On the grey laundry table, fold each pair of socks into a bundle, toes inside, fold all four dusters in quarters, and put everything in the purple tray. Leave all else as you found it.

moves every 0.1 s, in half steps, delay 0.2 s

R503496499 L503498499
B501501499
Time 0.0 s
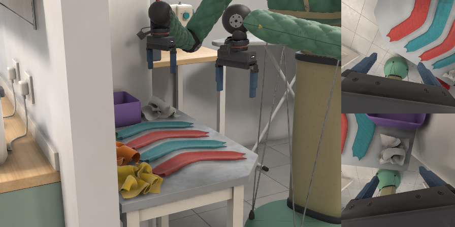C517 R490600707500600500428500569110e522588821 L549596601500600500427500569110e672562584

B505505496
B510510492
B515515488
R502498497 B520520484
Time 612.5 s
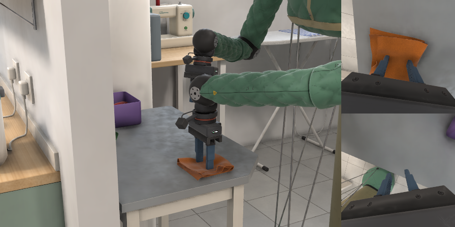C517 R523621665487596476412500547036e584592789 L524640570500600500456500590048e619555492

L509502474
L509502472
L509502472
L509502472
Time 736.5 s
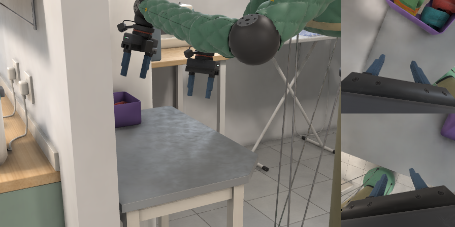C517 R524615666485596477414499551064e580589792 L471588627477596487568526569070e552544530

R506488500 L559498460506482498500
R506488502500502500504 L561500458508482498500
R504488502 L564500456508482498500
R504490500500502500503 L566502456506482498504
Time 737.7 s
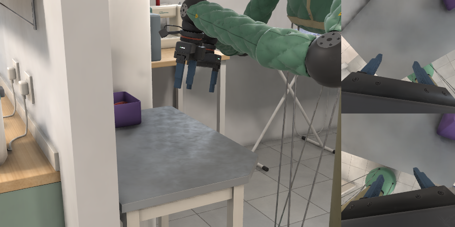C517 R525610667485596477415500553081e580588793 L510589602483598496538511592084e590550502

R502492502 L547502474508484498500
R502492500500502500504 L543502477508482498500
L537500481508482498500
R502496502 L529500485506484498500
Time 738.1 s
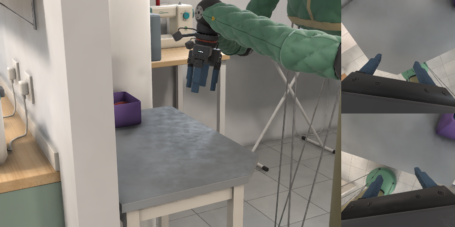C517 R525608667485596477416500554091e580588793 L522590595485599499525504597088e603550495

L516500493504490498500
L504498500502496500503
hold
hold
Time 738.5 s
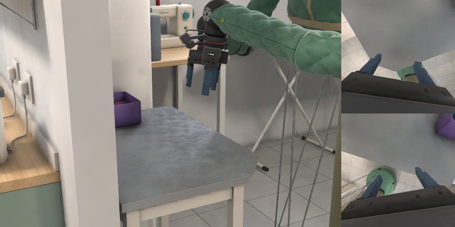C517 R526608667485596477416500555091e580588793 L527591593486599502515500599088e610550492

hold
L504496500
hold
hold
hold
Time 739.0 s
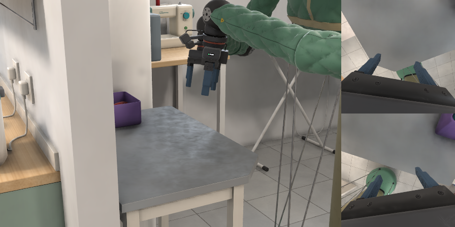C517 R526608667485596477416500555091e580588793 L527591593485599502515500599091e610550492

hold
L500498502
R502498502 L500500502
L500500502
L502498502
hold
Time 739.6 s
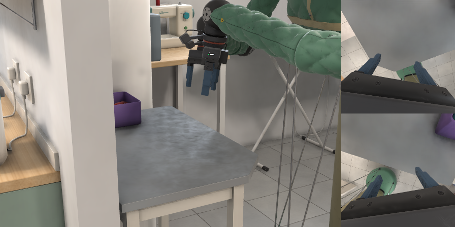C517 R526608668485596477416500555091e580588793 L526591593485599502515500599091e610550492

hold
hold
hold
hold
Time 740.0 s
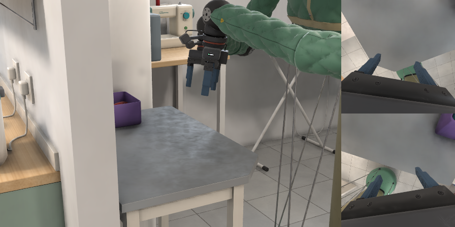C517 R526608668485596477416500555091e580588793 L526591593485599502515500599091e610550492

hold
hold
hold
hold
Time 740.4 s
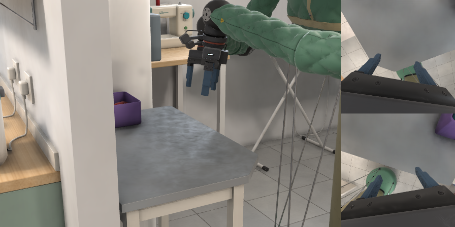C517 R526608668485596477416500555091e580588793 L526591593485599502515500599091e610550492

done
